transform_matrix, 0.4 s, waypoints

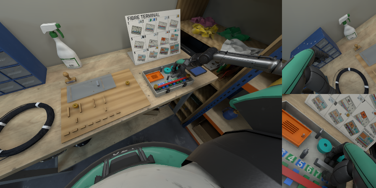R 474 -404 924, 0 3 -100, 99 13 1, 19, tips 15 28 125, 24 63 125, 7 61 124, -10 41 63, -22 40 57. L 360 378 1302, 0 -1 -100, -99 -16 0, 96, tips 15 12 123, 21 -106 124, 4 -106 125, -13 -107 122, -28 -104 102. Base. Head -18 52. Camera 94 -22 1363, 54 -19 -82, -30 -95 2
right matrix: -0.130 0.992 0.002 0.474 0.991 0.130 0.029 -0.404 0.029 0.006 -1.000 0.924; gripper: 0.019; thumb: 0.015 0.028 0.125; index: 0.024 0.063 0.125; middle: 0.007 0.061 0.124; ring: -0.010 0.041 0.063; little: -0.022 0.040 0.057
left matrix: 0.164 -0.986 0.003 0.360 -0.986 -0.164 -0.007 0.378 0.007 -0.001 -1.000 1.302; gripper: 0.096; thumb: 0.015 0.012 0.123; index: 0.021 -0.106 0.124; middle: 0.004 -0.106 0.125; ring: -0.013 -0.107 0.122; little: -0.028 -0.104 0.102
base: 0.000 0.000 0.000
head: -0.307 0.906

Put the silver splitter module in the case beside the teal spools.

right matrix: -0.128 0.992 0.002 0.474 0.991 0.128 0.030 -0.404 0.030 0.006 -1.000 0.930; gripper: 0.030; thumb: 0.015 0.026 0.125; index: 0.024 0.066 0.126; middle: 0.005 0.076 0.127; ring: -0.010 0.041 0.065; little: -0.022 0.040 0.058
left matrix: 0.164 -0.986 0.001 0.361 -0.986 -0.164 -0.006 0.378 0.006 0.000 -1.000 1.301
